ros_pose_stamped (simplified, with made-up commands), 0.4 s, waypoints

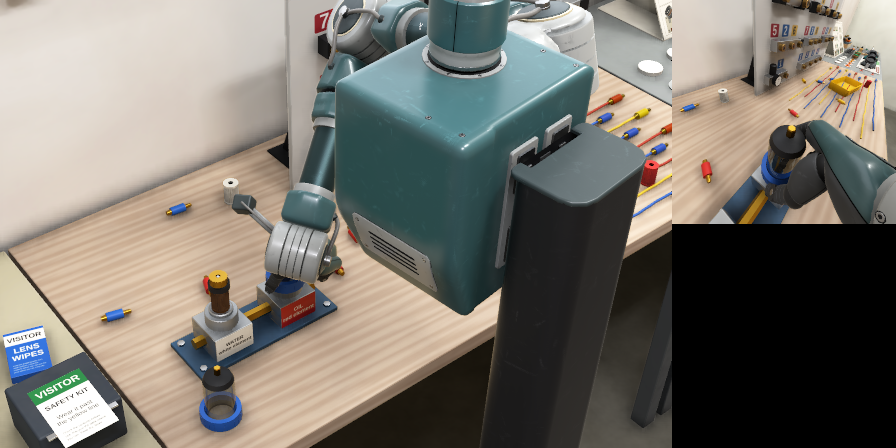R 405 -76 81, 44 7 -89, 18 -98 1, 53, tips 17 12 125, 24 79 126, 7 80 126, -10 43 56, -22 42 51. Base. Camera -480 708 1136, 55 -55 -63, -71 -71 1
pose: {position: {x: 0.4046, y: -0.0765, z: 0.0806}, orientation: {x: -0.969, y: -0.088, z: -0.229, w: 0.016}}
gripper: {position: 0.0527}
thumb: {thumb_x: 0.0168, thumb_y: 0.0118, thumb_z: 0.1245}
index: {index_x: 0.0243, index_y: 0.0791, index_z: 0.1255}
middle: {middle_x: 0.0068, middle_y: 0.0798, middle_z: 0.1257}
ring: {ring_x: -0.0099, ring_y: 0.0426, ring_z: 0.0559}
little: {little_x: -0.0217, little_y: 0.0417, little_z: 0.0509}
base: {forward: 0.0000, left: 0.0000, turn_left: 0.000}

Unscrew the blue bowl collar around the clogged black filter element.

pose: {position: {x: 0.4015, y: -0.0758, z: 0.0804}, orientation: {x: -0.974, y: -0.011, z: -0.226, w: 0.002}}
gripper: {position: 0.0588}
thumb: {thumb_x: 0.0165, thumb_y: 0.0083, thumb_z: 0.1246}
index: {index_x: 0.0246, index_y: 0.0831, index_z: 0.1255}
middle: {middle_x: 0.0069, middle_y: 0.0840, middle_z: 0.1258}
ring: {ring_x: -0.0100, ring_y: 0.0429, ring_z: 0.0558}
little: {little_x: -0.0211, little_y: 0.0414, little_z: 0.0510}
base: {forward: -0.0001, left: 0.0000, turn_left: 0.000}
